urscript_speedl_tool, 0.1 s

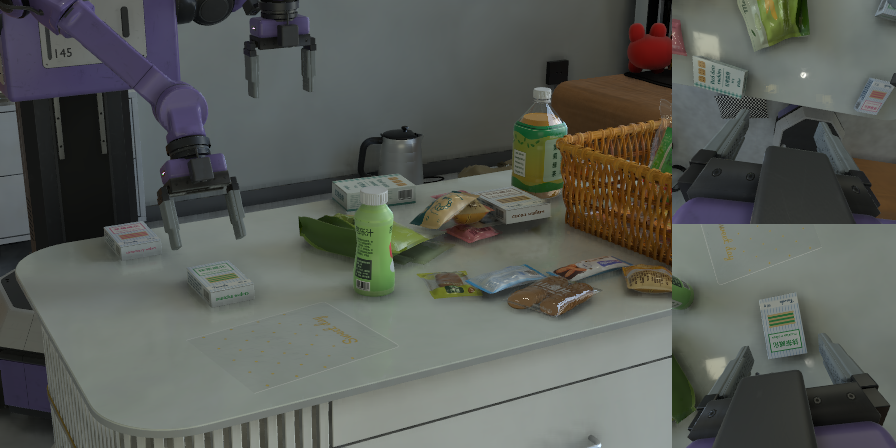R -205 561 1546, 22 87 -45, -90 0 -44, 94. L -101 392 1847, 0 100 0, -90 0 -44, 94. Camera 637, 0 33 94, 100 1 0

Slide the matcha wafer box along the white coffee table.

speedl(in_tool([0.003, -0.002, 0.050, 0.00, 0.00, 0.00]), a=5) # right
rq_move(0) # right
speedl(in_tool([0.000, 0.000, 0.000, 0.00, 0.00, 0.00]), a=5) # left
rq_move(0) # left
